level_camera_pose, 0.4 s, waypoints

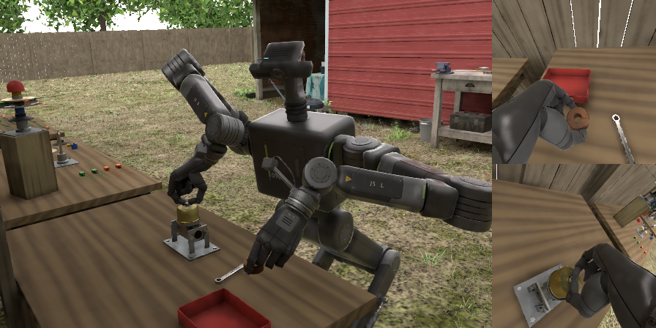R -163 406 1041, 0 100 0, -95 0 32, 0, tips 17 36 106, 19 56 109, 7 45 63, -10 42 56, -22 42 51. L 0 448 811, -43 88 19, 41 0 91, 24, tips 15 -18 124, 15 -69 125, 7 -45 63, -10 -43 56, -22 -42 51. Base. Camera 1378, -1 28 96, 100 4 0
R459602510500600500405500532000t500500500i500500500m500500500r500500500l500500500 L500612453457588519541500591024t500500500i500500500m500500500r500500500l500500500 B500500500

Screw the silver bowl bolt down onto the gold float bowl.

R460602510500600500436500577000t500499500i499500500m500499500r500499501 L500612453457588520541500591008t501488498i501511497
